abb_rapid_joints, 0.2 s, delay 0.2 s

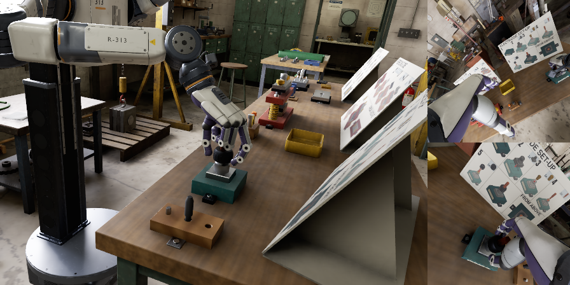R joints 71 55 -73 88 56 -63 42, 657 -334 931, -1 -1 -100, 100 -8 -1, 46, tips 15 16 125, 24 77 125, 6 78 125, -10 40 64, -22 40 58. L joints 123 9 -82 84 85 -97 75, 517 -59 1269, 0 0 -100, -100 0 0, 96, tips 15 12 123, 21 -106 124, 4 -106 125, -13 -107 122, -28 -104 102. Torso joints 685. Camera 832 -931 1192, -29 89 -36, 93 35 10
T_ROB_R: MoveAbsJ [71.4,54.8,-72.9,88.4,55.8,-63.1,41.6], vmax, fine, tool0;
T_ROB_R: g_MoveTo 46.0;
T_ROB_R: Set_thumb [15.1,16.5,124.6];
T_ROB_R: Set_index [23.7,77.5,125.3];
T_ROB_R: Set_middle [5.8,77.6,125.4];
T_ROB_R: Set_ring [-9.6,40.4,63.9];
T_ROB_R: Set_little [-21.7,39.5,58.3];
T_ROB_L: MoveAbsJ [123.1,8.8,-82.1,84.0,85.4,-96.8,74.7], vmax, fine, tool0;
T_ROB_L: g_MoveTo 96.0;
T_ROB_L: Set_thumb [15.1,12.0,123.1];
T_ROB_L: Set_index [21.1,-105.7,124.2];
T_ROB_L: Set_middle [4.0,-106.2,125.3];
T_ROB_L: Set_ring [-12.5,-106.9,121.6];
T_ROB_L: Set_little [-28.1,-104.4,102.2];
Set_torso [684.7];

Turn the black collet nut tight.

T_ROB_R: MoveAbsJ [71.5,54.1,-70.2,74.1,92.3,-57.3,-24.0], vmax, fine, tool0;
T_ROB_R: g_MoveTo 46.3;
T_ROB_R: Set_thumb [15.0,16.6,124.6];
T_ROB_R: Set_index [23.7,77.5,125.2];
T_ROB_R: Set_middle [5.8,76.9,125.4];
T_ROB_R: Set_ring [-9.6,40.3,66.5];
T_ROB_R: Set_little [-21.5,39.5,58.4];
